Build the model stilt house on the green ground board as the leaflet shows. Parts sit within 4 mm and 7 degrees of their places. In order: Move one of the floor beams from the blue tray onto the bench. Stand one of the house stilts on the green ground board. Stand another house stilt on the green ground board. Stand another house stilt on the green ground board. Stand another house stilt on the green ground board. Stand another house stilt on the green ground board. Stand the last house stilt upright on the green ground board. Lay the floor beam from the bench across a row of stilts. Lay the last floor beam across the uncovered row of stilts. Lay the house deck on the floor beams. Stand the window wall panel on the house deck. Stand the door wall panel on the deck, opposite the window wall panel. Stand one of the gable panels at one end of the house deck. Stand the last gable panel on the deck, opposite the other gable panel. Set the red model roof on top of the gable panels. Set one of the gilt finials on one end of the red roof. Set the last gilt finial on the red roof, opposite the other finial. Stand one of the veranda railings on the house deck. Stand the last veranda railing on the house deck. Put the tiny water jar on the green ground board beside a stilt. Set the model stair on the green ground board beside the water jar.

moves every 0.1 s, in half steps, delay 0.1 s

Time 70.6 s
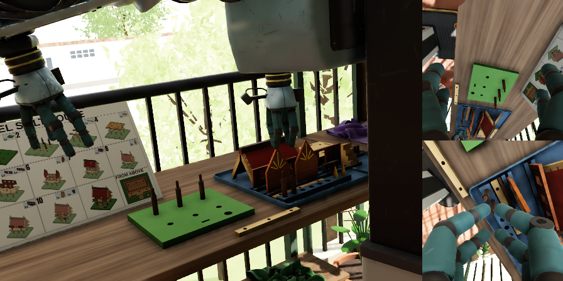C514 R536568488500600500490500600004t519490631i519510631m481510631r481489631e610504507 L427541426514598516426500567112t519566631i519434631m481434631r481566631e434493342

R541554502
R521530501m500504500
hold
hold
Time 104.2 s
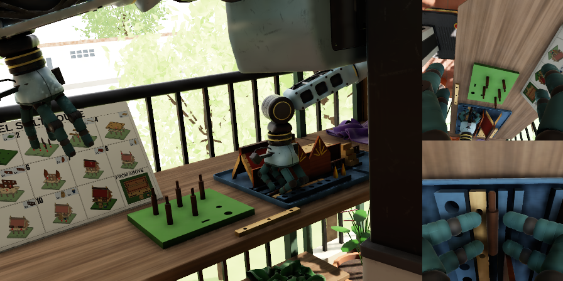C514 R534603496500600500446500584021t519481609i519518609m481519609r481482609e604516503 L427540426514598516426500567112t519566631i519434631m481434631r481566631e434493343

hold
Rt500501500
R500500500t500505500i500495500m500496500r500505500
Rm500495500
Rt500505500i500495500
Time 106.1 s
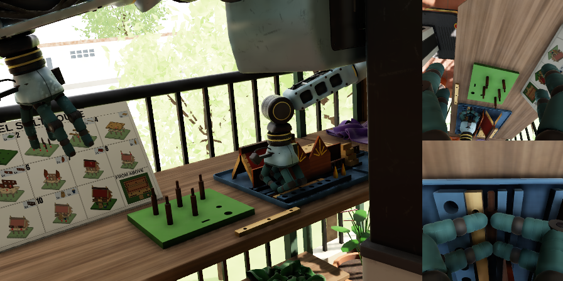C514 R534603496500600500446500584002t519488607i519505607m481507607r481493607e604516503 L427540426514598516426500567112t519566631i519434631m481434631r481566631e434493342

Rt500503502i500499502r500503502
Rt500505500m500501500
Rt500505500m500501500
Rt500501499i500499500m500498499r500501500
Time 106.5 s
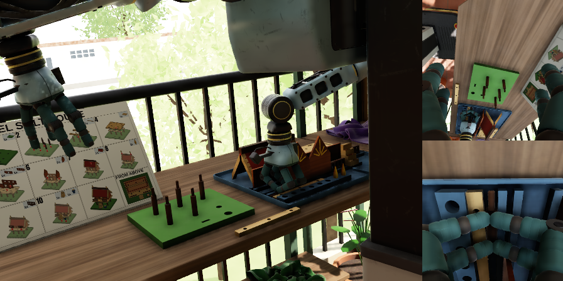C514 R534603496500600500446500584000t519491609i519505609m481507609r481494609e604516503 L427540426514598516426500567112t519566631i519434631m481434631r481566631e434493343

Rt500501499i500497499m500495498r500503499
Rt500502497i500495497m500493496r500504497
Rm500494497
R503502500
R503498500i500496498
R504492499
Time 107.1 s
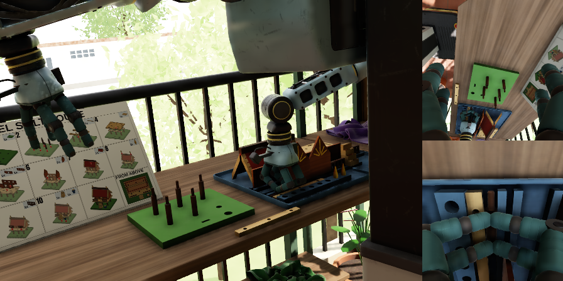C514 R534603496500600500446500584000t519492609i519504608m481506609r481494608e604516503 L427541426514598516426500567112t519566631i519434631m481434631r481566631e434493343

R502486499
R502480499
R502478499
R502482499
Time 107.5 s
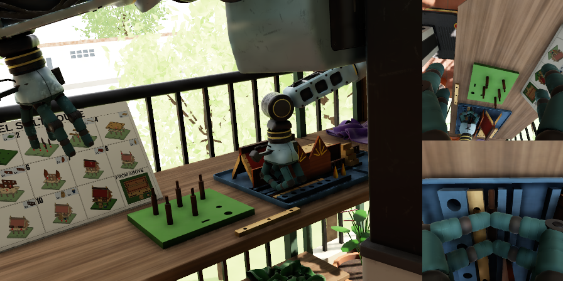C514 R534601496500600500446500584000t519492609i519504608m481505609r481494609e604515504 L427540426514598516426500567112t519566631i519434631m481434631r481566631e434493342

hold
Rt500501499i500498499m500497498r500503499
Rm500498498
Ri500499499r500502498
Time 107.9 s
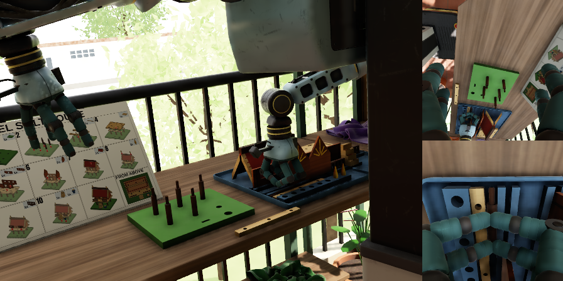C514 R534599496500600500446500584000t519492609i519504608m481506610r481494609e605514504 L427540426514598516426500567112t519566631i519434631m481434631r481566631e434493342

Rt500501499r500502498
R503498500
R503488500m500498498
R503472500
R504444499
R510418497500502497500
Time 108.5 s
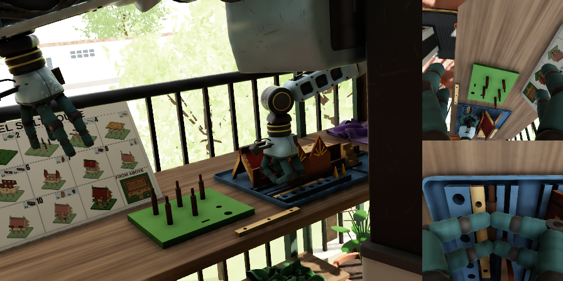C514 R535597496500600500446500584000t519491609i519504608m481506609r481493609e605514504 L427540426514598516426500567112t519566631i519434631m481434631r481566631e434493342

R528402493498504491500
R548402489496508483500
R577420483494512471500
R603444479492516462500m500498498
